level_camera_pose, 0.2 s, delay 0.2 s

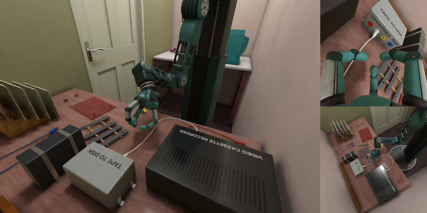R -90 351 423, -35 65 -67, -93 -18 31, 32, tips 0 -24 136, 21 12 136, -21 12 136. Base. Camera 438, 0 52 85, 100 -1 0
R477588356465565433407482531032t500500500i500500500m500500500 B500500500

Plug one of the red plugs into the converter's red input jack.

R477587369470573438412504548032m500500499
